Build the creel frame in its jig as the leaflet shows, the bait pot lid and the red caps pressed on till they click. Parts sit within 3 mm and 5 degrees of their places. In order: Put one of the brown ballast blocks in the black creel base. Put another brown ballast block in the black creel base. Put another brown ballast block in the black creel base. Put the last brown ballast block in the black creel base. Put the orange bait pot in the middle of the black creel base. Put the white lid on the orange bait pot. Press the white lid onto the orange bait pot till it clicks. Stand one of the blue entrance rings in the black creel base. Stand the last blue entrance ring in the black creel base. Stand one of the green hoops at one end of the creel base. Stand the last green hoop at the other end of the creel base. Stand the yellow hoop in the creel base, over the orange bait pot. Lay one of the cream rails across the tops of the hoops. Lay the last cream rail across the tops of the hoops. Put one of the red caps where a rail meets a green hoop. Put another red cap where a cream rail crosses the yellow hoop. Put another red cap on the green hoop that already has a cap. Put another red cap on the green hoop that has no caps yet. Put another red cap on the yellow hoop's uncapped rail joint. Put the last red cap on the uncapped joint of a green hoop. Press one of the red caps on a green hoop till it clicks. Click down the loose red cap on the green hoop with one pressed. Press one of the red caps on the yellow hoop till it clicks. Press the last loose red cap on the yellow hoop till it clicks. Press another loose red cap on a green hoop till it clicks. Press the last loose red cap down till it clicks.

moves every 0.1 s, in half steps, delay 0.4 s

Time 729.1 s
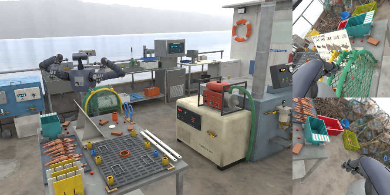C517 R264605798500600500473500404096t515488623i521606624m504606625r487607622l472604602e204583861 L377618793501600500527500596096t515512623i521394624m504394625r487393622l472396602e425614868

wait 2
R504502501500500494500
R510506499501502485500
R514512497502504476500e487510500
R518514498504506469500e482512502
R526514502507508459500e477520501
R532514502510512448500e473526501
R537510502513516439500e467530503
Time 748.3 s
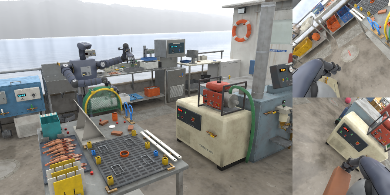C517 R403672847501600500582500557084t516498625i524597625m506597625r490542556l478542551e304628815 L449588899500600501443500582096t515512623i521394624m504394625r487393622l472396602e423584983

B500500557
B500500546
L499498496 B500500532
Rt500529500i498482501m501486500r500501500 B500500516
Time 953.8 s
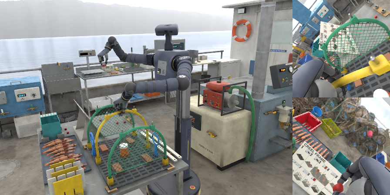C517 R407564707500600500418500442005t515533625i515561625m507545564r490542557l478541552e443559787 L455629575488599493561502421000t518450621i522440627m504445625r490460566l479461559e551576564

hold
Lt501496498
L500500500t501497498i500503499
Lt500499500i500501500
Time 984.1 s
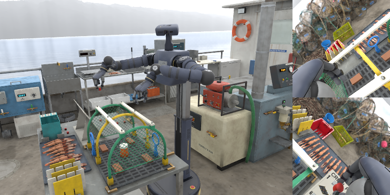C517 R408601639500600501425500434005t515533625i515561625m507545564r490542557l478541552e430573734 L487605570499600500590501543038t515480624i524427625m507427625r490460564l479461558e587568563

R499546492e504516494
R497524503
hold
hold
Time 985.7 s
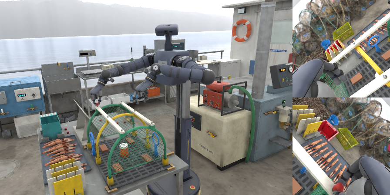C517 R406622618499600500427500432005t515533625i515561625m507545564r490542557l478541552e436581715 L487605569500600499590500543038t515479624i524427625m507427625r490460566l479461560e588568564

hold
hold
Rt500506498i501495499
Rt500502500i500498500
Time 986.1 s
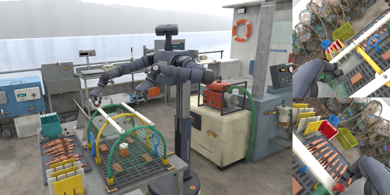C517 R406624618499600500427499432005t515533625i515561625m507545564r490542557l478541552e436582715 L487604569500600499590500543038t515479624i524427625m507427625r490460566l479461560e588568564

Rt500499500i500501500
Rt500498500i500502500
Rt500497500i500503500
Rt500496500i499504500
Rt500490500i499508500m500501503r500499504l500499503
Rm500499507
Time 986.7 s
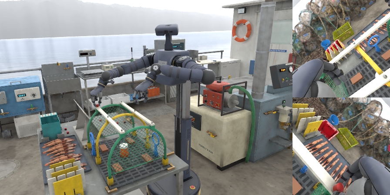C517 R406624618499600500427499432006t515533625i515562626m507545564r490542557l478541552e436582715 L487604569500600499590500543038t515479624i524427625m507427625r490460566l479461560e588568564

Rt500495499m500499505
Rr500498503l501498503
Rm499500502r500498503l501498503
Rr500499503
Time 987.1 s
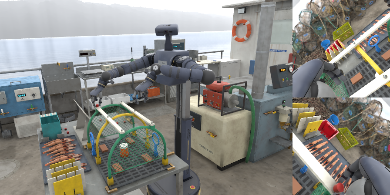C517 R406625618499600500427500432014t515527625i515567626m507545565r490542558l478541553e436582715 L487605569500600499590500543038t515479624i524427625m507427625r490460566l479461560e588568564

Rm500500502r500500502l500500502
Rm500500502
R501496502m500500502r500501502
R501478502m500500502l500501501
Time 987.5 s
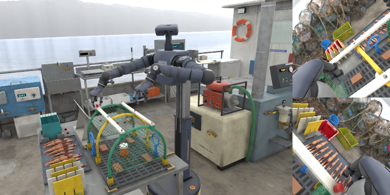C517 R406624618499600500427499432021t515522624i514572626m507544570r490539563l479538557e436582715 L487604569500600499590500543038t515479624i524427625m507427625r490460566l479461560e588568564

R499458503m500500502
R498446507501506502500
R496448518500514500500
R493472534500526500500l501500500
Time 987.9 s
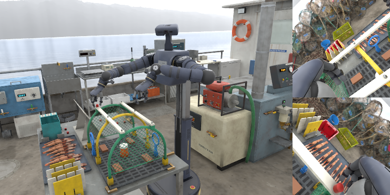C517 R406624618499600500427500432021t515522624i515572626m506544573r490540565l478538559e436582715 L487604569500600499590500543038t515479624i524427625m507427625r490460566l479461560e588568564

R487504549500534500500e491498524
R480528560500536500500
R475540570500536500500
R475548574502538499500
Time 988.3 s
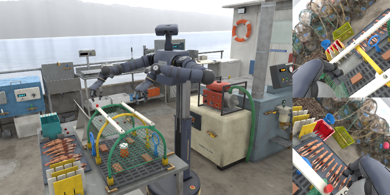C517 R405613621499600500422499437021t515522624i515572626m506543574r490540566l478539560e435578716 L487605569500600500590500543038t515479624i524427625m507427625r490460566l479461560e588568564

R473550577502538499500
R473552577500538500500
R473552577500538500500e500520544
R473552577500536500500
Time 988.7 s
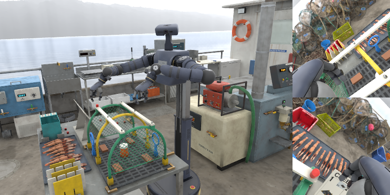C517 R401620634499600500408499461021t515522624i515572626m506543574r490540566l479539560e433580723 L487604569500600499590500543038t515479624i524427625m507427625r490460566l479461560e588568564

R472552577500536500500
R474552579501538497500
R473550577501538497500
R472550577500536500500
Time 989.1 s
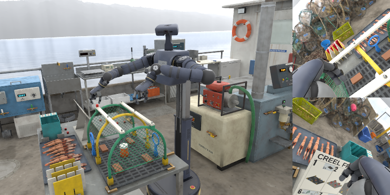C517 R395631651499600500401499489021t515522624i515572626m506543574r490540566l479539560e434586733 L487605569500600500590500543038t515479624i524427625m507427625r490460566l479461560e588568564

R472552577501536502500e507514532
R473552577500538500500
R473552577500538500500
R476552578500536500500
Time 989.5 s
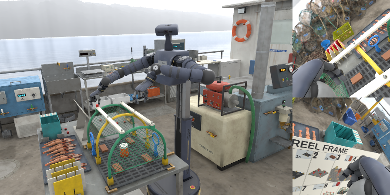C517 R389642668500600501401500517021t515522624i515572626m506543574r490540566l479539560e435591741 L487604569500600499590500543038t515479624i524427625m507427625r490460566l479461560e588568564

R477552580500536500500
R480552579500538500500
R486554577502538499500e509514514
R491556577502536499500e510512516
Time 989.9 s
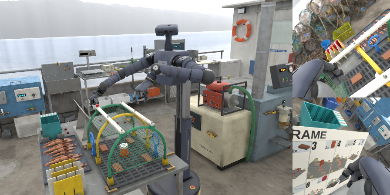C517 R383654685500600500410500544021t515522624i515572626m506543574r490540566l479539560e437595748 L487604569500600499590500543038t515479624i524427625m507427625r490460566l479461560e588568564

R495556578500536500500
R500558580500538500500
R504558579501538502500
R506558578501536502500
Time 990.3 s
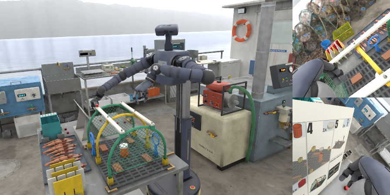C517 R379665702501600501426500567021t515522624i515572626m506543574r490540566l479539560e439599752 L487604569500600499590500543038t515479624i524427625m507427625r490460566l479461560e588568564

R506560578500536500500
R507556576500536500500
R506550568500532500500
R505540551500524500500
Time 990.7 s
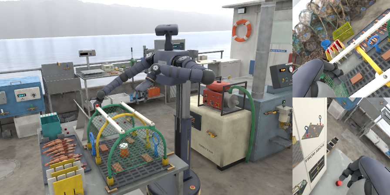C517 R379678720500600500447500585021t515522624i515572626m506543574r490540566l479539560e442603755 L487604569500600499590500543038t515479624i524427625m507427625r490460566l479461560e588568564

R504528537500518500500
R502512518
hold
hold
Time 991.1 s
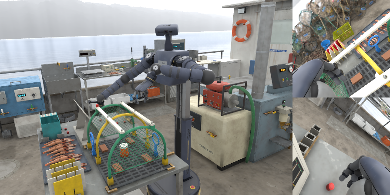C517 R380690735500600500470500595021t515522624i515572626m506543574r490540566l479539560e445607756 L487604569500600499590500543038t515479624i524427625m507427625r490460566l479461560e588568564

R496516501i500497499
R492532501t500504500i501492499m500500499r500500499l500500499
R493540498t500502501i500498500m499500500r500499500l500500501
R496538499501500502500t500503500i500496500m500500499r500500499l500500499
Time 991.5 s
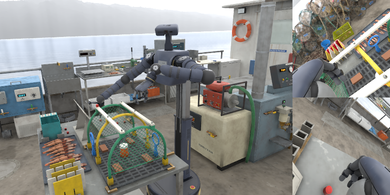C517 R381693739500600500476500597021t515522624i515572626m506543574r490540566l479539560e446609756 L487604569500600499590500543038t515479624i524427625m507427625r490460566l479461560e588568564

R497534499t500499500i500502500m500500501r500500501l500500501
R500526500t500499500
R500512500
R500504500
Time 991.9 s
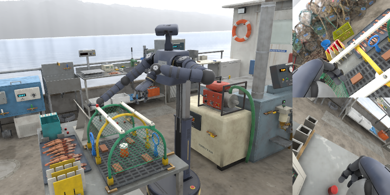C517 R380699739500600500476500597016t515525624i515568625m506543574r490540566l479539560e447611750 L487604569500600499590500543038t515479624i524427625m507427625r490460566l479461560e588568564

hold
hold
Rt500505500i500496500l500500499
hold
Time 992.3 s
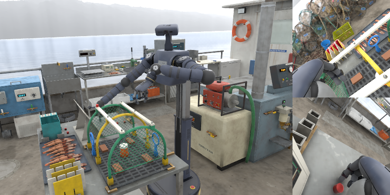C517 R379704739500600500476500597017t515524624i515569625m506543575r490540566l478539560e448612743 L487604569500600499590500543038t515479624i524427625m507427625r490460566l479461560e588568564

Rt500505500i500495500
Rt500505500i500495500
Rt500504500i500495500
Rt500504500i500495500
Rt500500499
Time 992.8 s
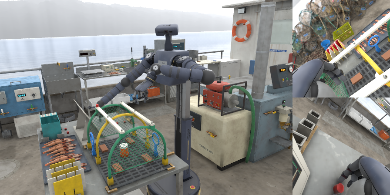C517 R379704739500600500476500597013t515527624i515567625m506543575r490540566l478539560e448612743 L487604569500600499590500543038t515479624i524427625m507427625r490460566l479461560e588568564

Rt500504499i500496499m500500499r500500499
Rt500508498i501493498m500500497r500500497l501500497
Ri501494498
Rt500509498i501493498m500500497r500500497
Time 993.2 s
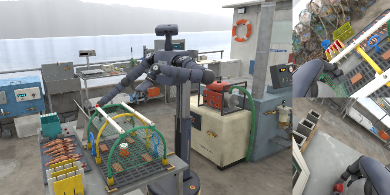C517 R379704739500600500476500597006t515531625i515562626m506543575r490540566l478539559e448612743 L487604569500600499590500543038t515479624i524427625m507427625r490460566l479461560e588568564

Rt501508498m500500497r500500497l501501498
Rm500500497r500500497l501501498
R500496500m500500497r500500497l500500498
R500476500m500500497r500500497l500500498
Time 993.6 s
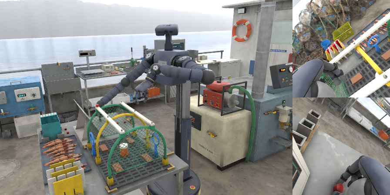C517 R379704739500600500476500597005t515532624i515561626m506544572r490540564l479539557e448612743 L487604569500600499590500543038t515479624i524427625m507427625r490460566l479461560e588568564

R501454502500496500500e490480558
R507434502500488500500m500500497r500501498l500501499e491470584
R515426499500478500500
R519432500499468498500
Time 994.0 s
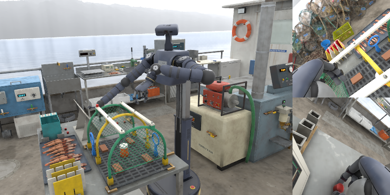C517 R379703738500600500476500597005t515532624i515561626m506544568r490540560l479540554e448612743 L487604569500600499590500543038t515479624i524427625m507427625r490460566l479461560e588568564

R521440499499464498500m500501499r499501499l500501499
R523446499500462500500
R522448497500462500500
R522448497499462498500
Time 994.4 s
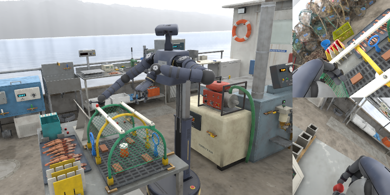C517 R381689738499600501464499593005t515532624i515561626m507544565r490541558l479540553e446607760 L487604569500600499590500543038t515479624i524427625m507427625r490460566l479461560e588568564

R523448499499462498500
R523446499500462500500
R521446499500462500500
R520448497499462498500e511452545
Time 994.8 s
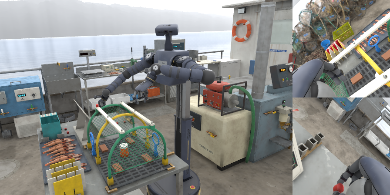C517 R386677738499600501439499579005t515532624i515561626m507545565r490541557l478541552e448600775 L487604569500600500590500543038t515479624i524427625m507427625r490460566l479461560e588568564

R522448497499464498500
R521446499500464500500
R521446499500462500500
R521446499500462500500
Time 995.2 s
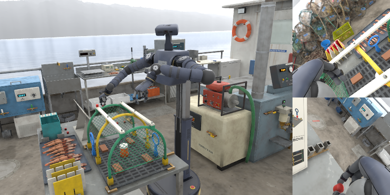C517 R391665738499600501419499559005t515532624i515561626m507545565r490541557l478541552e451591787 L487604569500600499590500543038t515479624i524427625m507427625r490460566l479461560e588568564

R521446499500462500500
R522446497499462498500
R521448495499462498500
R523452488500464500500
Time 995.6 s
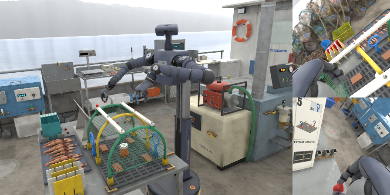C517 R396654737499600501406499534005t515532624i515561626m507545565r490541557l478541552e454581796 L487604569500600499590500543038t515479624i524427625m507427625r490460566l479461560e588568564

R524456479498464501500
R525460468497462499500
R526464457499462498500
R529470443500462500500
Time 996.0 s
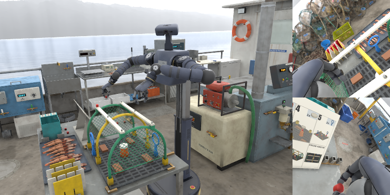C517 R400642737500600501400499506005t515532624i515561626m507545565r490541557l478541552e460571804 L487604569500600499590500543038t515479624i524427625m507427625r490460566l479461560e588568564

R532476432500462500500
R532480421500462500500
R532484415500462500500
R533486412500462500500
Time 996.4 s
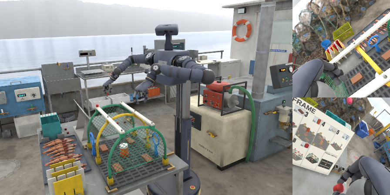C517 R406634729500600500403500477005t515532624i515561626m507545565r490541557l478541552e462566807 L487604569500600499590500543038t515479624i524427625m507427625r490460566l479461560e588568564

R535484410499464498500e459528455
R535484410499464498500
R535486410500462500500
R535486410500462500500
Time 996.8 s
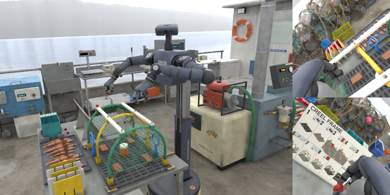C517 R413629711499600501413499450005t515532624i515561626m507545565r490541557l478541552e458571802 L487604569500600499590500543038t515479624i524427625m507427625r490460566l479461560e588568564

R535484410500462500500
R535486410500462500500
R535486410497462499500
R533484412497464499500
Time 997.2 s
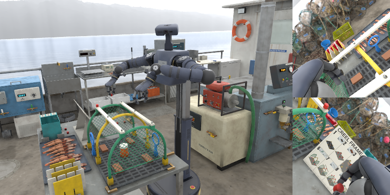C517 R421626692499600501431500428005t515532624i515561626m507545565r490541557l478541552e449578791 L487604569500600499590500543038t515479624i524427625m507427625r490460566l479461560e588568564

R535484412500464500500e468506420
R537484411500462500500e471500415
R537484409500462500500
R539484411498462501500
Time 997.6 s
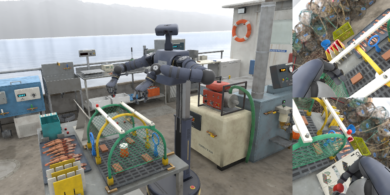C517 R429623672500600500454500411005t515532624i515561626m507545565r490541557l478541552e441584776 L487604569500600499590500543038t515479624i524427625m507427625r490460566l479461560e588568564

R544486411498462501500
R546486412500464500500
R549484414500464500500
R552482412500462500500
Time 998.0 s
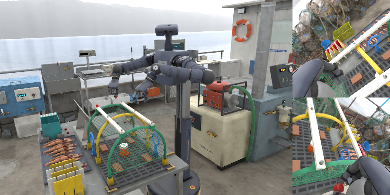C517 R435620655500600501477501403005t515532624i515561626m507545565r490541557l478541552e434585757 L487604569500600499590500543038t515479624i524427625m507427625r490460566l479461560e588568564

R554482412498462501500
R557484413497464499500
R557484413499464498500
R557484413500462500500e531478399
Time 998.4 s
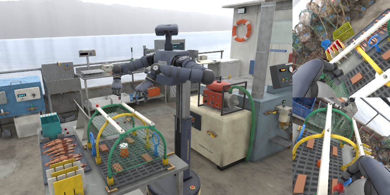C517 R447616633499600501509501400005t515532624i515561626m507545565r490541557l478541552e433585736 L487604569500600499590500543038t515479624i524427625m507427625r490460566l479461560e588568564

R557484413498462501500
R559484412498462501500
R558488415500464500500e555458401
R551510427500468500500e552452417
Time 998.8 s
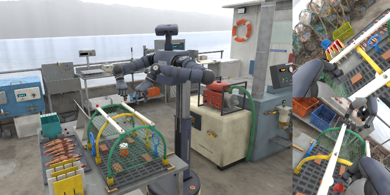C517 R459613613500600501537501407005t515532624i515561626m507545565r490541557l478541552e437583714 L487604569500600499590500543038t515479624i524427625m507427625r490460566l479461560e588568564

R537530441498476501500e549470434
R518540466498486501500e534494463
R503540490e510500492
R497526503
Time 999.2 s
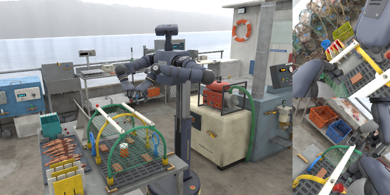C517 R472610595500600501562501421005t515532624i515561626m507545565r490541557l478541552e447576691 L487604569500600499590500543038t515479624i524427625m507427625r490460566l479461560e588568564

hold
hold
hold
Rt500507498i502492497r500501500
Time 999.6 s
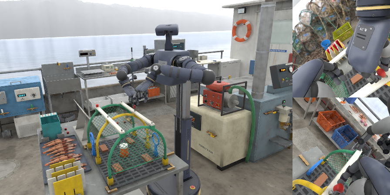C517 R476619588499600501569501427005t515532624i515561626m507545565r490541557l478541552e455572682 L488605569500600499590500543038t515479624i524427625m507427625r490460566l479461560e588568564

hold
R499502503497500499500
R499506504494500496500e491506510
R499510504494500494500e489506512
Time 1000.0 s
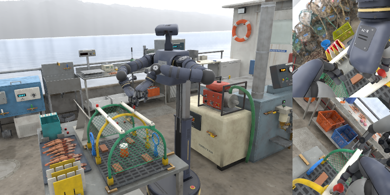C517 R475619588500600500568500427005t515532624i515561626m507545565r490541557l478541552e454572683 L487604569500600499590500543038t515479624i524427625m507427625r490460566l479461560e588568564

R501516504494500496500e491504510
R501520502e494504508
R500520500
R500516500499500498500
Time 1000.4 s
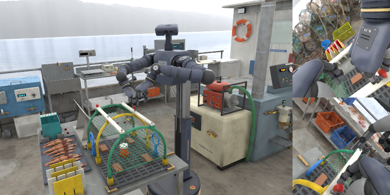C517 R475620589502600498568497427006t515532624i517560625m507545565r490542557l478541552e453573684 L487604569500600499590500543038t515479624i524427625m507427625r490460566l479461560e588568564

hold
hold
Rt501505499i500495499
Rt500502500i500498500
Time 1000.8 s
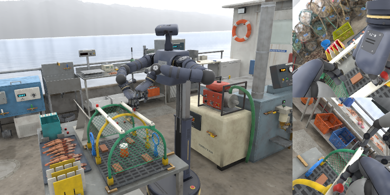C517 R475624589503600496568495427006t515532624i517560625m507545565r490542557l478541552e452574685 L487605569500600499590500543038t515479624i524427625m507427625r490460566l479461560e588568564

Rt500499500i500501500
Rt500498500i500502500
Rt500496500i500503500
Rt500495500i500504500
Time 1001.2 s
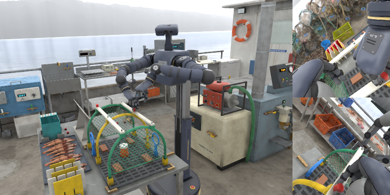C517 R475624589504600495568494427006t515532624i516561625m507545565r490542557l478541552e452575685 L487604569500600499590500543038t515479624i524427625m507427625r490460566l479461560e588568564

Rt500490500i500507500m500500502r500498503l500499502
Rt500490500i499507500m500497505r500497504l501497503
Rt500491500m500499508r500499506l501498504
Rt500494500l501498503
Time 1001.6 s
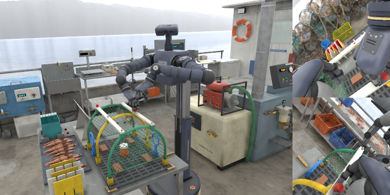C517 R475624589504600496568494427010t515530624i516564626m507545565r490542557l478541552e452575685 L487604569500600499590500543038t515479624i524427625m507427625r490460566l479461560e588568564

Rt500496500m500501504r500501503l500500502
Rr500500502l500500502
R500498500t500498500r500500502
R500480500t500499501m500500501l501500502
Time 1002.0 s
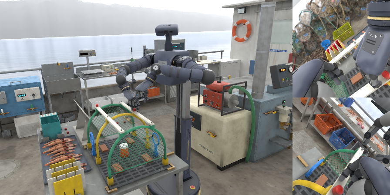C517 R476624589504600496568494427021t515521624i515571626m507543571r490540563l479539556e452575685 L487604569500600499590500543038t515479624i524427625m507427625r490460566l479461560e588568564

R499458504t500502501
R496444518t500504500
R490444539
R480468570497498499500
R472496596497496497500e439506593
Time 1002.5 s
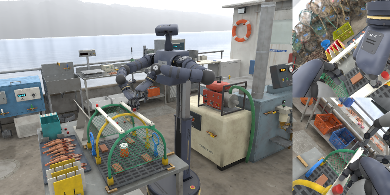C517 R476623589504600496568494427025t515518624i515571626m507544574r490540566l479539559e452574685 L487605569500600499590500543038t515479624i524427625m507427625r490460566l479461560e588568564

R467512608499496496500e443510600
R468514610499496498500e453514603
R471514607499496498500e462518606
R473514606499496496500e470514605
